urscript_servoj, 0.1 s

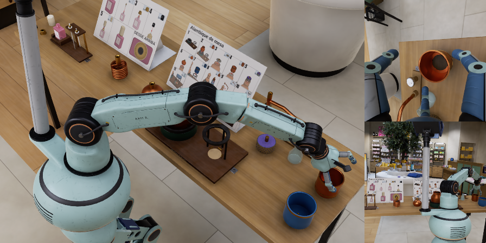R joints 51 62 45 27 35 147, 524 -618 122, 47 -32 -82, -69 46 -57, 120, tips 0 -68 147, 59 34 146, -59 34 146. Torso joints 245. Base. Camera -460 -861 1307, 48 48 -73, 71 -71 0
servoj([0.8939, 1.0900, 0.7870, 0.4759, 0.6189, 2.5653])
rq_move(39)
set_thumb([0.000, -0.068, 0.147])
set_index([0.059, 0.034, 0.146])
set_middle([-0.059, 0.034, 0.146])
set_torso([0.245])
set_base([0.000, 0.000, 0.0000])

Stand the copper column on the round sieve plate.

servoj([0.8895, 1.1068, 0.7900, 0.4944, 0.5879, 2.5467])
rq_move(40)
set_thumb([0.000, -0.068, 0.146])
set_middle([-0.058, 0.034, 0.146])
